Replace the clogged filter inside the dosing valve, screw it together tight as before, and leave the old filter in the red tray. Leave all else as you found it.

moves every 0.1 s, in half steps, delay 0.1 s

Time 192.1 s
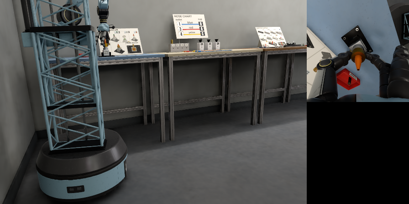C513 R395485764500600500453500411032t500472675i530608670m500528677r470612667e421340680

R498498500500602500500r500492505
R500498500500602500500
R498498500500602500500i500499500r500493504
R498498500500600500500
R498498500500600500500i500497502r500495503
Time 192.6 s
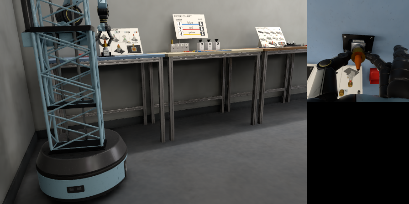C513 R395485764500600500403500475032t500472675i530607671m500527677r470603673e410336681

R498498502500602500500i500494503r500496502
R498498502500602500500e465490506
R498498502498600500500i500497501
R498498502498598500500i500496502r500499500
R498498502500596500500i500495502r500499500
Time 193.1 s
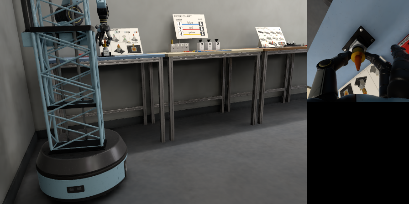C513 R395485763500600500421500562032t500472675i530601673m500527677r470598675e400333683

R500498502500596500500
R500498502500598500500r500497501
R498498502500598500500i500498501
R500498502500596500500
R500498502500596500500
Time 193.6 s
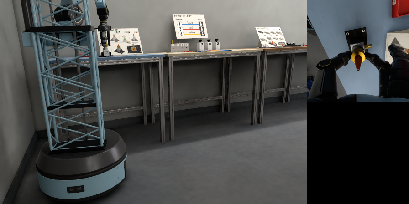C513 R395485763500600501498499600032t500472675i530596676m500527677r470595676e390331685

R500498502498598500500
R500498502498598500500
R500498502500596500500e476498504
R500498502500596500500
R500498502498596500500
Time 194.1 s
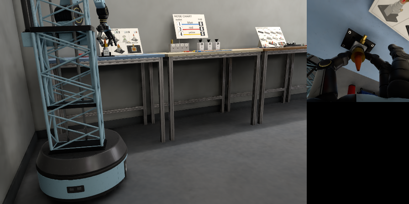C513 R395485763500600501575500566032t500472675i530595676m500527677r470595676e382330686

R500498502498598500500
R500498502500598500500
R500498502500596500500
R500498502498596500500
R500498502498596500500
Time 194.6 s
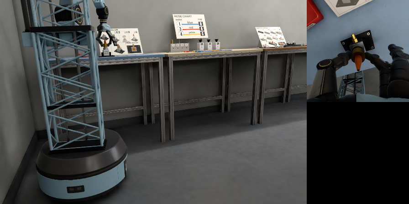C513 R395485764500600500599500484032t500472675i530595676m500527677r470595676e375330688

R500498502500598500500
R500498502500598500500
R500498502500596500500e476502504
R500498502500596500500
R500498500500596500500
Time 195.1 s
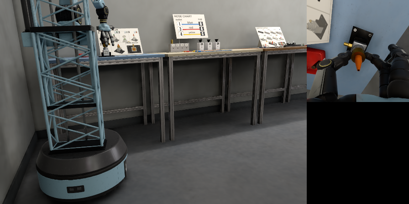C513 R395485764500600500550500414032t500472675i530595676m500528678r470595676e367331690

R500498500500588500500
R500498500500576502500
R500498500500550502500
R496500501500524500500
hold
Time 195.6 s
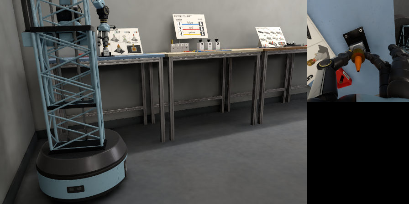C513 R396485764500600500490500400032t500473675i530595676m500528678r470595676e361332691

hold
R492498501t500523491m500462483
Rt500510497m500483495
Rt500499500m500500501
Rm500501500
Rt500499500
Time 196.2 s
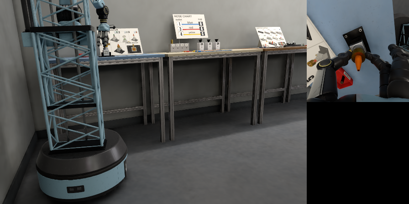C513 R395485764500600500489500401035t500472675i530595676m500530679r470595676e360332691

R498498500t500499500m500499499
R502492500t500498500m500500499
R502480498500498500500t500493500i500507497m500504499r500507497
R502462498500490500500t500489500i500517491m500509499r500518490
R500446498500482500500t500487501i500520488m500512500r500520489
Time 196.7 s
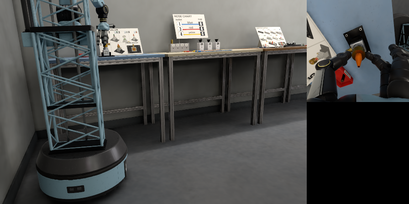C513 R395482764500600500490500401042t500467675i530598675m500533678r470598675e360331690

R500436500500474500500t500487500i500520486m500512500r500518488
R500432500500468500500t500487500m500511500r500514490
R500430498498464500500t500487500i500510492m500511500r500509492
R501432496498464500500t500487500m500510500r500507494
R500434488500464500500t500491500
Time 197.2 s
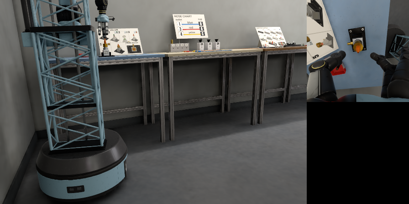C513 R395465763500600500517500401077t500449676i530622659m500550678r470622659e362326678

R497436480500464500500m500504500
R493440471500466500500i500501499
R493446469500470500500
R495458468498480500500
R496466474498488500500
